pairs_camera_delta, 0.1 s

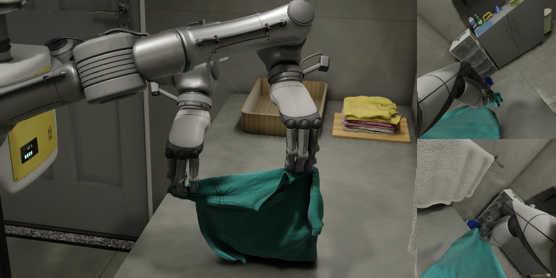R 169 46 1115, 2 96 29, 16 29 -94, 0, tips 17 43 134, 27 55 136, 4 54 136, -11 52 131. L -53 92 1186, 0 92 39, 15 -38 91, 0, tips 17 -40 135, 24 -55 136, 9 -55 137, -11 -51 131. Base. Camera 726, 0 -92 -38

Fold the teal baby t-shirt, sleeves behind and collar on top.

R: position x=-5 y=-19 z=-13 rotation rx=-0.7 ry=+1.5 rz=+0.7 thumb thumb_x=+4 thumb_y=+33 thumb_z=-16 index index_x=-7 index_y=-21 index_z=-10 middle middle_x=+1 middle_y=-10 middle_z=-5 | L: position x=-7 y=-19 z=-13 rotation rx=+0.0 ry=-0.5 rz=-0.1 thumb thumb_x=+4 thumb_y=-35 thumb_z=-16 index index_x=-4 index_y=+20 index_z=-9 middle middle_x=-4 middle_y=+14 middle_z=-7 ring ring_x=+0 ring_y=+0 ring_z=+0 | base forward=+0 left=+0 turn_left=+0.0
